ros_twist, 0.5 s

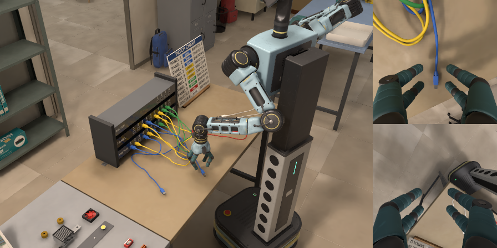R 267 -422 229, 0 0 -100, -81 59 0, 44, tips 19 -30 131, 19 30 131, -19 30 131, -19 -30 131. L 87 398 43, -2 1 -100, -29 -96 0, 40, tips 18 28 131, 19 -28 131, -19 -28 131, -19 28 131. Base. Camera -889 1259 1219, 63 -50 -59, -62 -78 0

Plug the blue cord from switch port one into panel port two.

right_twist: {linear: {x: 0.000, y: 0.000, z: 0.000}, angular: {x: 0.00, y: 0.00, z: 0.00}}
right_gripper: {position: 0.045}
right_thumb: {thumb_x: 0.000, thumb_y: 0.000, thumb_z: 0.000}
right_index: {index_x: 0.000, index_y: 0.000, index_z: 0.000}
right_middle: {middle_x: 0.000, middle_y: 0.000, middle_z: 0.000}
right_ring: {ring_x: 0.000, ring_y: 0.000, ring_z: 0.000}
left_twist: {linear: {x: 0.000, y: 0.000, z: 0.000}, angular: {x: 0.00, y: 0.00, z: 0.00}}
left_gripper: {position: 0.006}
left_thumb: {thumb_x: 0.000, thumb_y: -0.042, thumb_z: -0.003}
left_index: {index_x: 0.000, index_y: 0.030, index_z: -0.001}
left_middle: {middle_x: 0.000, middle_y: 0.032, middle_z: -0.003}
left_ring: {ring_x: 0.000, ring_y: -0.032, ring_z: -0.003}
cmd_vel: {linear: {x: 0.000, y: 0.000}, angular: {z: 0.000}}
